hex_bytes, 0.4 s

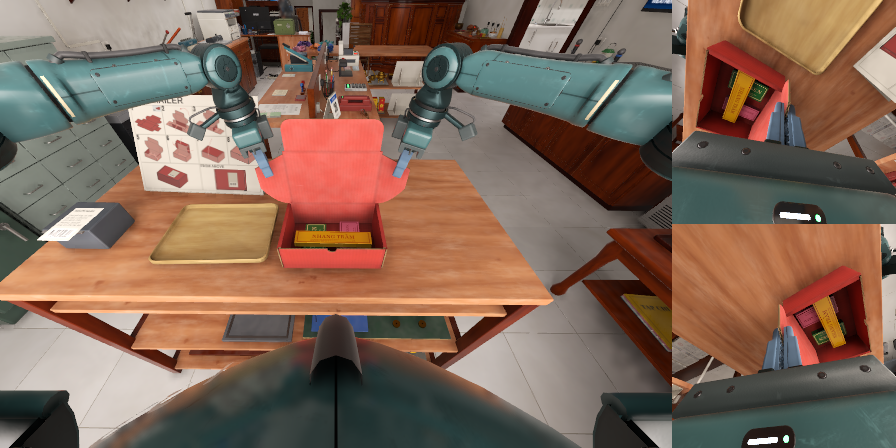R 146 286 455, -17 98 8, -32 3 -95, 2. L -161 287 457, 17 98 8, -32 -3 95, 2. Base. Head 0 46. Camera 480, 0 71 70, 100 0 0

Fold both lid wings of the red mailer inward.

7F68BF80E9097D5B83F777FB73A8077007C847AF79800800800800800
